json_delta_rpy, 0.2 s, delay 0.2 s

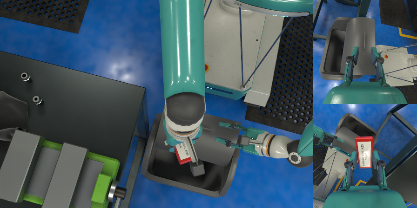R 649 -130 801, 13 8 -99, 56 -83 0, 39. L 558 -3 609, -15 -76 -63, -97 0 23, 34. Camera 767 -166 1572, -25 -6 -97, -26 97 1

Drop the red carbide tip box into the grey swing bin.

{"right": {"position": {"x": 7.6, "y": 17.6, "z": -41.3}, "rotation": {"roll": -0.8, "pitch": -3.6, "yaw": 9.1}, "grip": 0.31}}
